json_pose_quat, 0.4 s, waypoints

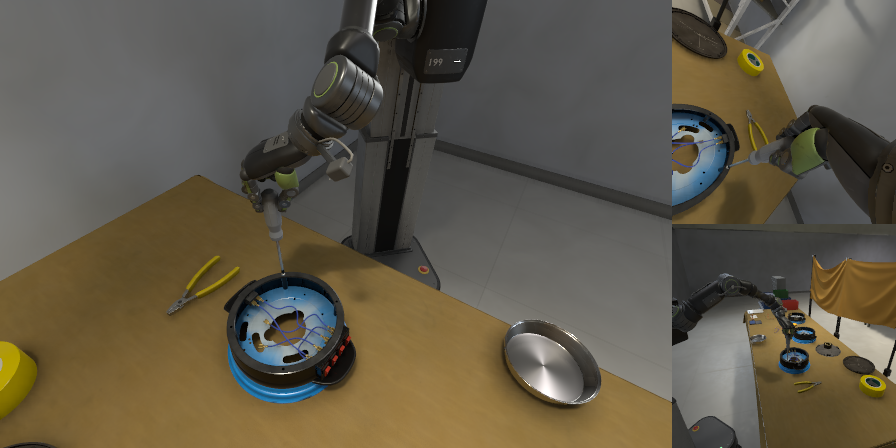R 483 -452 259, -14 -1 -99, -26 -96 5, 18, tips 18 32 113, 25 65 113, 9 66 114, -12 41 61, -26 46 51. Camera 909 -435 579, -73 16 -66, 20 98 2
{"arm": {"position": [0.483, -0.452, 0.259], "rotation": [0.014, 0.988, -0.134, -0.070], "gripper": 0.018, "thumb": [0.018, 0.032, 0.113], "index": [0.025, 0.065, 0.113], "middle": [0.009, 0.066, 0.114], "ring": [-0.012, 0.041, 0.061], "little": [-0.026, 0.046, 0.051]}}

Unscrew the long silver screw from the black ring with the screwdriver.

{"arm": {"position": [0.486, -0.453, 0.255], "rotation": [0.040, 0.954, 0.291, -0.058], "gripper": 0.003, "thumb": [0.023, 0.070, 0.092], "index": [0.023, 0.046, 0.107], "middle": [0.006, 0.047, 0.106], "little": [-0.026, 0.046, 0.050]}}
